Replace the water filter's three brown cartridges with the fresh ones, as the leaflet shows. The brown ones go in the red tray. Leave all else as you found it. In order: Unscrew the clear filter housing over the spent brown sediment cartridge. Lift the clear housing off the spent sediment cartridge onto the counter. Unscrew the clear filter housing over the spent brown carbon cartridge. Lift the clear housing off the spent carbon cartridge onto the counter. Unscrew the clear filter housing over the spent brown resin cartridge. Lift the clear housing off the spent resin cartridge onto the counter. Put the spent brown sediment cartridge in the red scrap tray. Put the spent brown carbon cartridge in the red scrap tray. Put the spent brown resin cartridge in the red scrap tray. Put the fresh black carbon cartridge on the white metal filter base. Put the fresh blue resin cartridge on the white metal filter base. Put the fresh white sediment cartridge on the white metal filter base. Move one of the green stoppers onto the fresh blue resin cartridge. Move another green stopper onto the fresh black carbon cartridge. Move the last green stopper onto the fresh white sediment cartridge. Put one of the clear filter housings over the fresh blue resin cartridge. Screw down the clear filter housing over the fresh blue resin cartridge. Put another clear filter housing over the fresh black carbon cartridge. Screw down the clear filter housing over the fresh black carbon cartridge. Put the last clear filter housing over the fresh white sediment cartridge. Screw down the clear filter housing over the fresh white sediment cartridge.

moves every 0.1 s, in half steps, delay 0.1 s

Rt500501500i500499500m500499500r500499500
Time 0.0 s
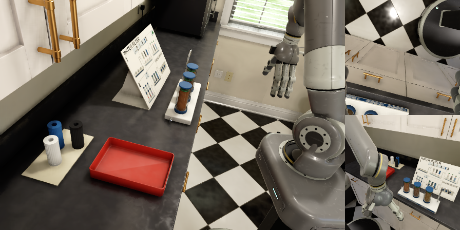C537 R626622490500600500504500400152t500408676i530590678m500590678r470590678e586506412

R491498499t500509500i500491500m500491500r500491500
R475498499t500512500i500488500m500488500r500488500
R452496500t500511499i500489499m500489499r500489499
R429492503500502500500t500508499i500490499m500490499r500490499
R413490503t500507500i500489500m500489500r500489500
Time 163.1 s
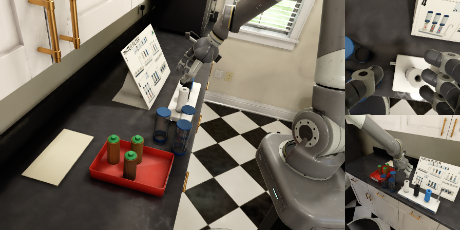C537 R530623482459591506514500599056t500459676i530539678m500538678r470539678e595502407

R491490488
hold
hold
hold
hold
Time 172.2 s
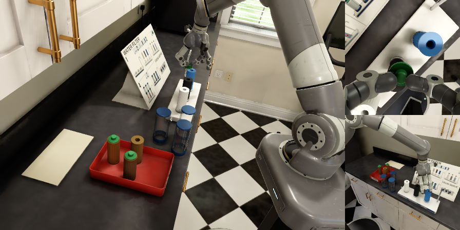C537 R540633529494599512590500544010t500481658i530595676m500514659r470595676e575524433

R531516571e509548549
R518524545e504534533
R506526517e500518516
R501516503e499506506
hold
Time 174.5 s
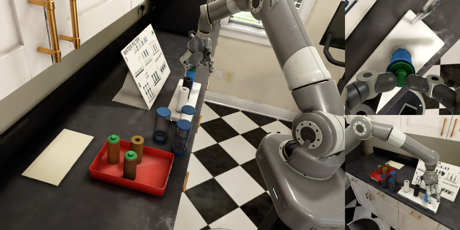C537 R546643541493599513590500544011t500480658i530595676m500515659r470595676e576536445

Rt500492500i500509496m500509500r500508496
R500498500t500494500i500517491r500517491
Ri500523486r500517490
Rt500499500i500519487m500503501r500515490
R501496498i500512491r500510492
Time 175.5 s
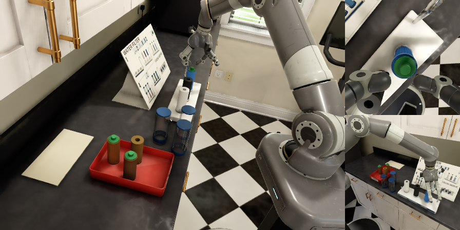C537 R545637539493599513590500545029t500473658i530624658m500525660r470624658e577533443

R453494418500494500500
R448502410500494500500
R448504410503494499500
R448506410502492501500e494464450
R447508407502490501500e496470454
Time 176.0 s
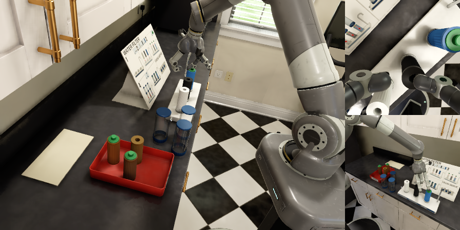C537 R531636516492599515587500550029t500473658i530624657m500525660r470624657e573521428

R449506408502490501500
R449506408500492500500
R448506410500492500500
R448508410502490501500
R448506410501490503500
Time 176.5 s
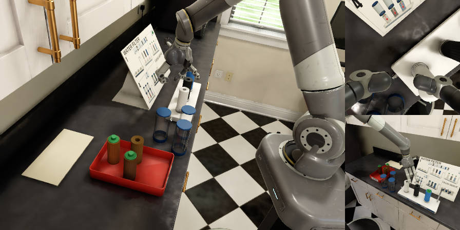C537 R515638488490598516582499558029t500473658i530624657m500525660r470624657e570513412

R449506408501490503500
R449506408502490501500
R449508408502490501500
R448506410501488503500
R448506410501490503500e491492467
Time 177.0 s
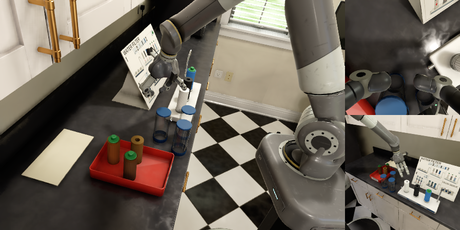C537 R502640464487598516576500565029t500473658i530624657m500525660r470624657e568510402

R448506410502490501500e488494468
R448508410502490501500
R448506410501492503500
R449506408501492503500
R449506408502492501500
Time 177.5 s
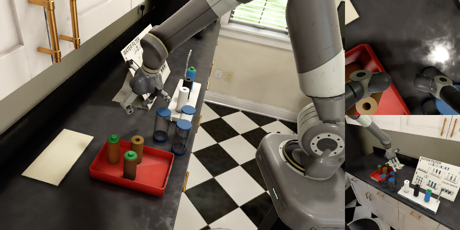C537 R486642437483597517569500572029t500473658i530624657m500525660r470624657e563509390

R448508410502492501500
R450508414501494503500
R455506421501496503500
R465502441501496503500
R478502462
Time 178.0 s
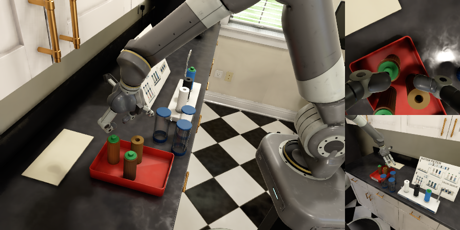C537 R473643416481597517566500575029t500473658i530624657m500525660r470624657e557511381

R490502481
hold
hold
hold
R501510503
R500522504
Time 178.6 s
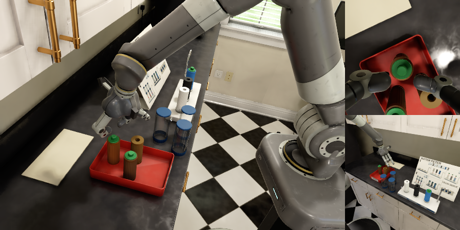C537 R471643412480597517565500576029t500473658i530624657m500525660r470624657e556511379

R499532502
R499538502e480516511
R500534500
R500522500500498500500
R501510498
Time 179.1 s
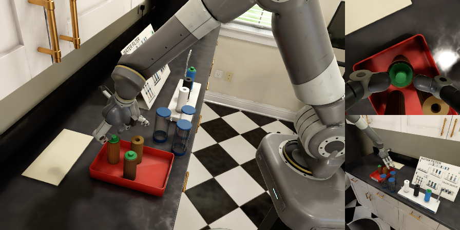C537 R471652413480597517565500576029t500473658i530624657m500525660r470624657e551515380

hold
hold
Rt500504500m500495500
Rt500512500m500488500
Rt500502499i500499501m500497499r500499501
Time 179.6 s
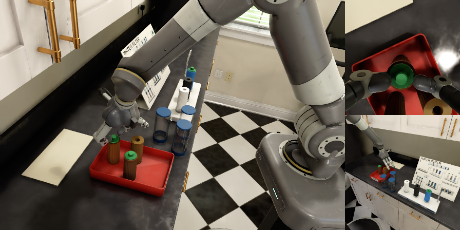C537 R471653412480597517565500576025t500474658i530624657m500523660r470624657e551515381

Rt500501500i500501500m500497500r500500499
Rt500502500m500496500
Rt500503500m500495500r500501499
Rt500504500m500495500
Rt500500499m500499499
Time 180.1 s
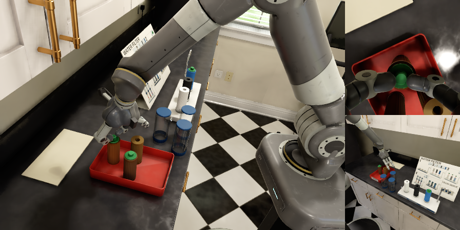C537 R471653412480597517565500576012t500480658i530624658m500515661r470625656e551515381

Rt500502499i500499500m500496498r500498502
Rt500502498i500497503m500495497r500493506
Ri500495504r500493506
Rt500503499i500496503m500495498r500492506
Rt500503499i500496503r500492506
Ri500494504r500492506
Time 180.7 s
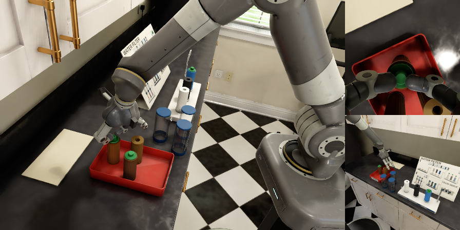C537 R471653412480597517565500576011t500480657i530618663m500514660r470618662e551515381

Ri500494504r500493505
R500500500
R500488500i500495503r500497502
R501474503
R508456514t500504498i500495503m500494497r500497502
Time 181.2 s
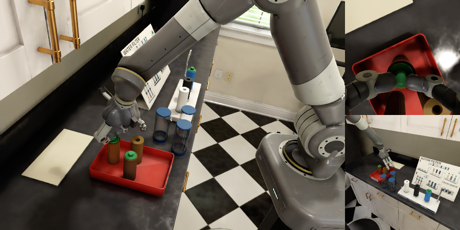C537 R471652412480597517565500576010t500480658i530611667m500514660r470609669e551515380

R519446527t500505498i500494504m500493497r500495503
R534450549i500493504r500494503
R547462571i500492505m500492496r500494503
R552476583i500493504r500494503
R553486584t500505497i500493503r500493503
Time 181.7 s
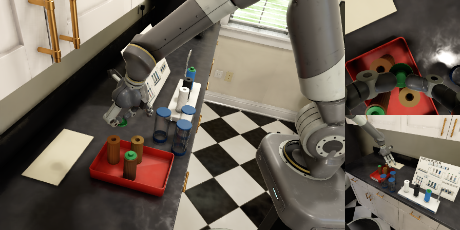C537 R480639425480597517565500576010t500480658i530601673m500514660r470602673e564507386

R553492584
R555494585
R555494585
R553494584
R553494584501498498500i500499501r500499501
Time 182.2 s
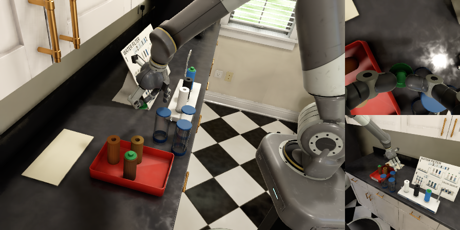C537 R494637447480597517565500576010t500480658i530595676m500514660r470596675e570506394

R555492585
R555492585500500500500e527502541
R556494583
R556494583
R553494584
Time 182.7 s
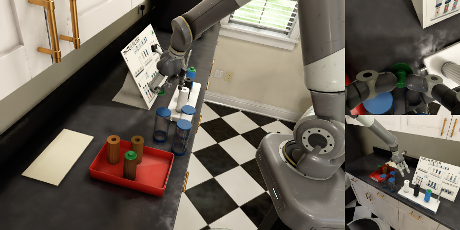C537 R509635470480597516564500577010t500480658i530595676m500514660r470595676e577506404

R553496584
R555494585500498500500
R555492585
R556494583
R554494582
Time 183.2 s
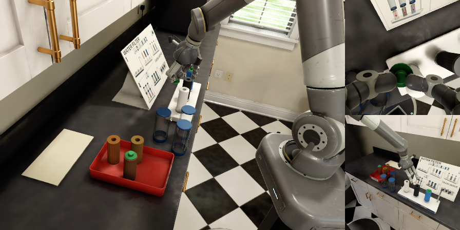C537 R525633494480597516563500578010t500480658i530594677m500514660r470595676e581509415

R554496582
R548504576
R542514563
R525524537
R510528515
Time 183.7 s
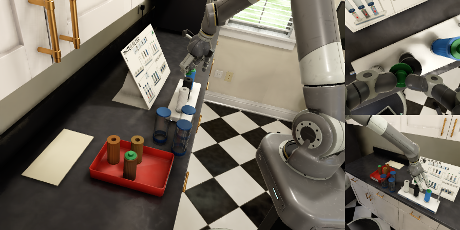C537 R539634516480597516563500578010t500480658i530594677m500514660r470595676e585515427

R502516504
R500504500
hold
hold
R501506498
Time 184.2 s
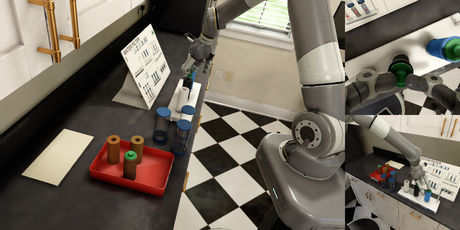C537 R540638518480597516563500578010t500480658i530594677m500514660r470595676e585517430

R504510498e509500505
R504514498
R501514498
R499516497
R499514497
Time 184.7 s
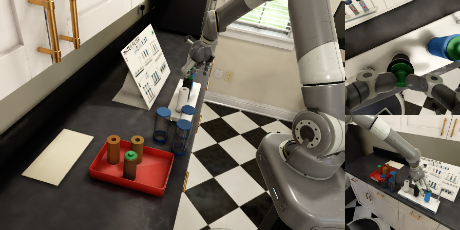C537 R540641517480597516563500578010t500480658i530595676m500514660r470595676e586518431

R500512500
R502510501
R500506500
R500504500500498500500
R500504500
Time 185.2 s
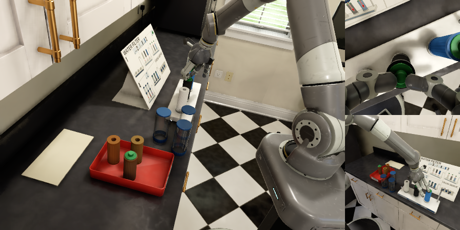C537 R540643517480597517563500578010t500480658i530595676m500514660r470595676e585519432

hold
Rt500504498m500494497
Rt500501499m500498499
R500500500t500499500m500501500
Rt500498500m500502500
Rt500496500m500504500
Rt500495500m500505500
Rt500493500i500512493m500510500r500514492
Rt500495500i500516491m500508500r500519489
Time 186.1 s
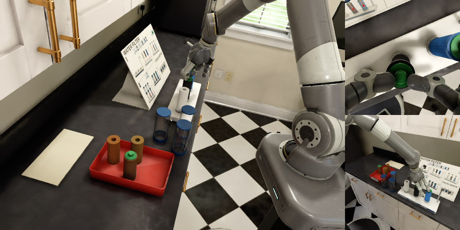C537 R540643517480597517563500578018t500476658i530595676m500518660r470595676e585519432

Rt500497500i500527482r500523486
Ri500520486r500517488
R501498498i500513490r500511491
R501484498i500506496r500506495
R499468497r500504497
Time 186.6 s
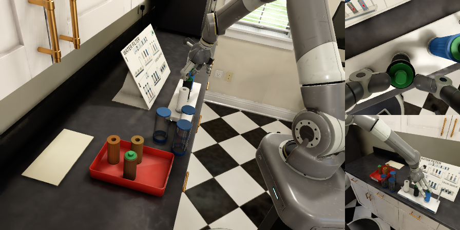C537 R541643517480597516563500578029t500473658i530622659m500525660r470620660e585519432

R493462484
R485464466
R473478438
R464494417498502499500
R460504408498502496500
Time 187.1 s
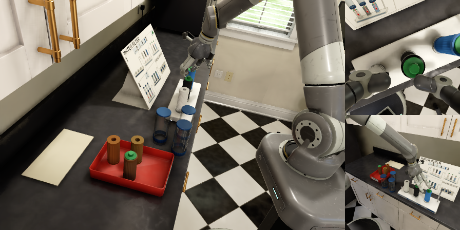C537 R537635509480597517562500578029t500472658i530624657m500525660r470625657e586513424

R459506407
R460508405497500498500
R461508406497500498500
R460506408498500496500
R460506405
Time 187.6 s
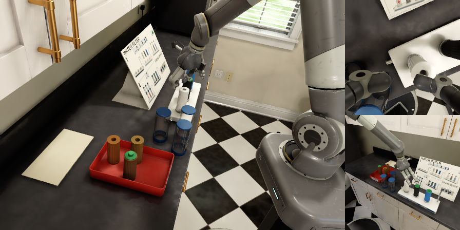C537 R526637483482597515564500577029t500472658i530624657m500525660r470624657e582506410

R460508405497500498500e495490465
R461508406497500498500
R460508408498500496500
R459508407498500496500
R460508405497500498500
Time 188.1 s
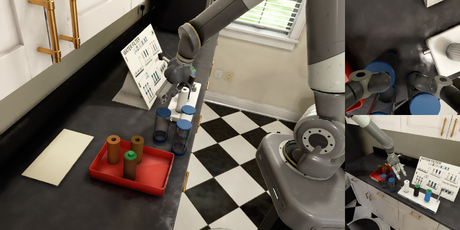C537 R514639454485598513564499577029t500472658i530624657m500525660r470624657e578503396

R461506406497500498500
R460506408497500498500
R459508407497500498500
R460508405498500496500
R460508405
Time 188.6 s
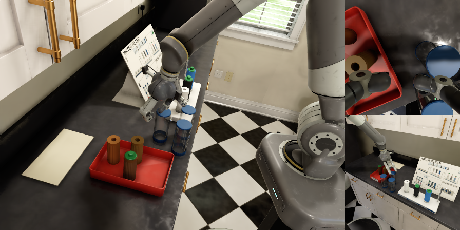C537 R504641431487598511564500577029t500472658i530624657m500525660r470624657e574503389

R460508408498500499500
R460508408497500498500e480506479
R463506412
R465506420
R474504437498500499500
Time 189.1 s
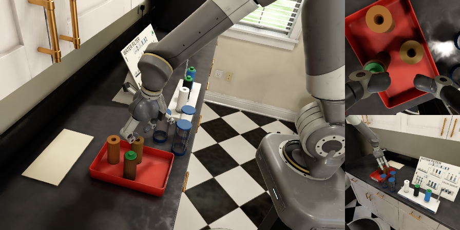C537 R493643405489599510564499576029t500472658i530624657m500525660r470624657e568505381

R483504458
R492502482
hold
hold
R499510502
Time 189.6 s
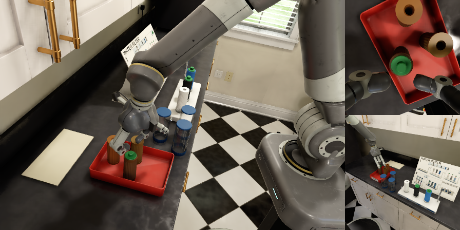C537 R489644395490599510565499576029t500472658i530624657m500525660r470624657e565506377

R496522502499500502500
R496532502
R499536502
R500532500
R501522498
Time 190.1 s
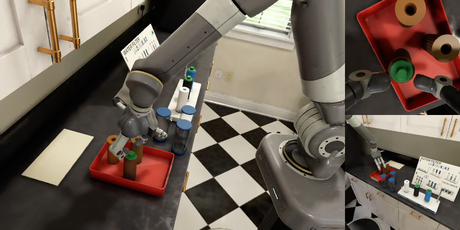C537 R488650395489599509565500576029t500472658i530624657m500525660r470624657e561508378

R500510500
hold
hold
Rt500504500m500496500
Rt500512500m500488500
Rt500502500i500499501m500497499
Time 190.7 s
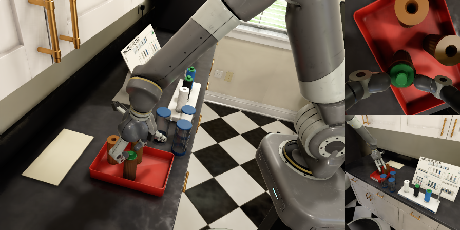C537 R488653395489599509565500576028t500473658i530624657m500524660r470624657e559509378

Rt500501500i500500499m500498500
Rt500502500m500495500
Rt500503500i500501499m500496500
Rt500504500m500495500
Rt500505500m500497500
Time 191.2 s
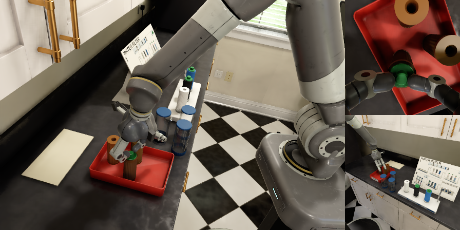C537 R488653395489599509565500576014t500479658i530624657m500516660r470624657e559509378

Rt500501499i500499501m500497499
Rt500502498i500494505m500495497r500497502
Ri500493506r500495505
Rt500503498i500492506m500494497r500494505
Ri500492506r500492506
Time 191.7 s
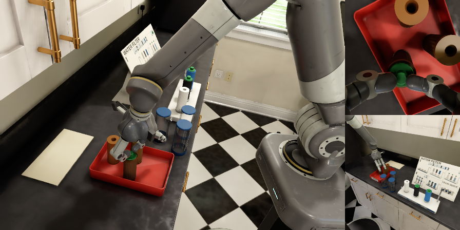C537 R488653395489599509565500576011t500480658i530621660m500514660r470621660e559509378

Ri500492506m500494498r500492506
Rt500504498i500492505m500493497r500492506
R500500500t500505498i500492505m500492497r500492505
R500488500i500492505r500492505
R502472501i500492505r500492505
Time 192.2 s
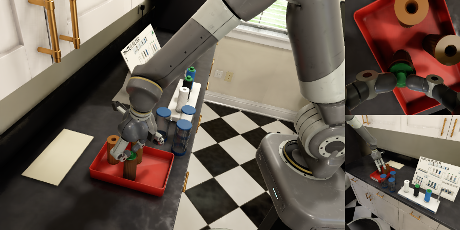C537 R488653395489599509565500576011t500480658i530609668m500514660r470611668e559509378

R509452517i500492504m500492496r500492505
R517442535i500491504r500492504
R528450560
R538464582i500496502
R541478593r500496501
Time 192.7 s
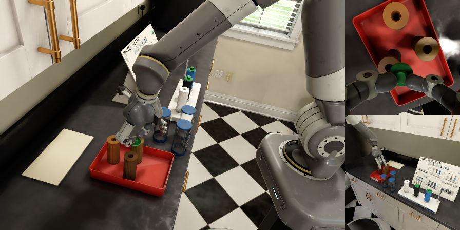C537 R492641403489599509564500576010t500480658i530597675m500514660r470598675e569504380

R545488595498502499500
R546492593
R545492595501502498500e520498534
R543492594
R543492594
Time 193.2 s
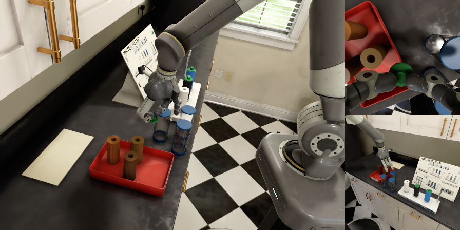C537 R505637432489599509565500576010t500480658i530595676m500514660r470594676e577502390

R545494595500502500500
R545494595
R545494595
R546494593503502499500
R544492592
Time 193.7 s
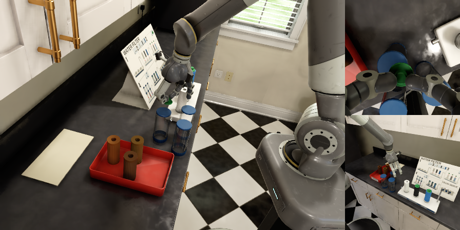C537 R517635456489599508566501575010t500480658i530595676m500514660r470594676e579503397

R544492592500502500500
R545494595500502500500
R545496595
R541502586
R534512573
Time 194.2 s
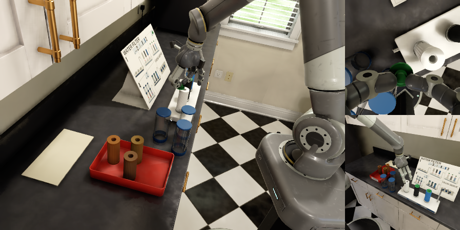C537 R529633482490599509567501574010t500480658i530595676m500514660r470594676e580507409

R522522545
R510528519e499512525
R501518503
hold
hold
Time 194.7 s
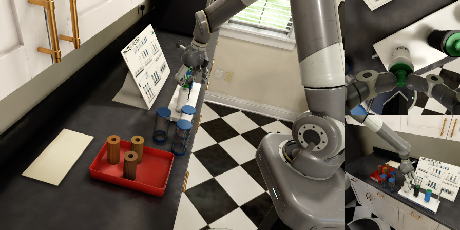C537 R535638493490599509567500574010t500480658i530595676m500514660r470594676e579511417

hold
R501506498500502500500
R501510498
R501512498
R500514500
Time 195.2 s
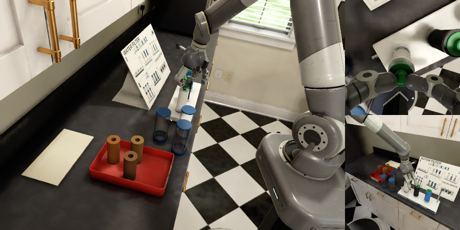C537 R535640493490599509568500573010t500480658i530595676m500514660r470594676e579511417

R500514500
R500514500
R500512500
R500510500
hold
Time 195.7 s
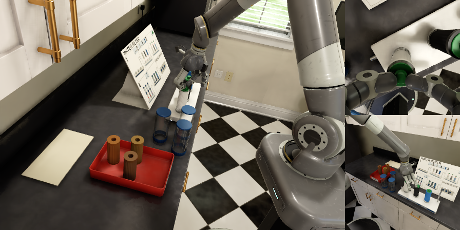C537 R535643493490599510568500573010t500480658i530597675m500514660r470594676e578512419

hold
R500504500t500504498m500494497
R501502498t500501499i500499500m500498499
Rt500499500i500501500m500501500
Rt500498500i500501500m500502500
Rt500496500i500500501m500504500
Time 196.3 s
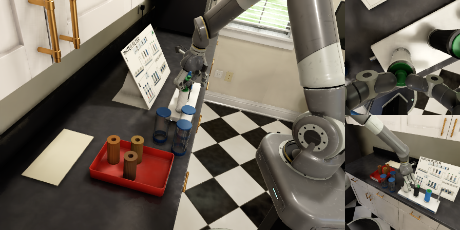C537 R535643493490599510568499573011t500480658i530598674m500514660r470594676e578512418

Rt500495500i500498501m500505500
Rt500493500i500509495m500510500r500513493
Rt500495500i500513492m500508500r500517491
Rt500497500i500524484r500522488
Ri500519486r500515491
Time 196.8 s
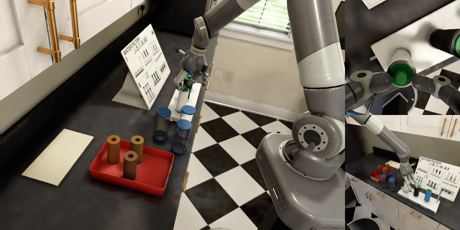C537 R535644493490599510568500573027t500473658i530609669m500524660r470607669e578512418

Ri500512491r500512491
Rr500507494
Ri500503497r500508493
R500488500i500502498r500505496
R500470500r500504497
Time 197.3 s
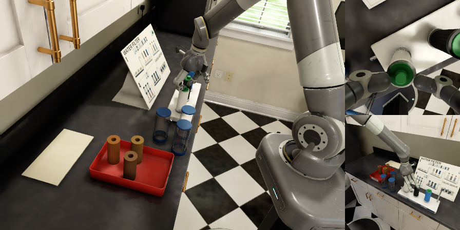C537 R535643493490599509568500573029t500472658i530623658m500525660r470624658e578512418

R501446491498500496500i500502498
R501426478493500492500
R502424460490500490500
R503432442488500489500
R504450445490500490500
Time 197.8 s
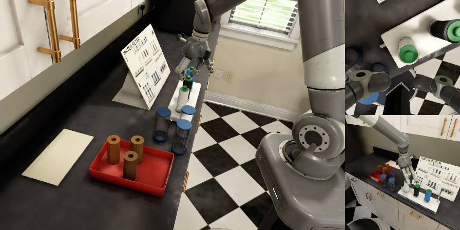C537 R535626486495600504568500573029t500472658i530623659m500525660r470624658e580507411

R504468456493500492500
R502486476
R501496491497500498500
hold
hold
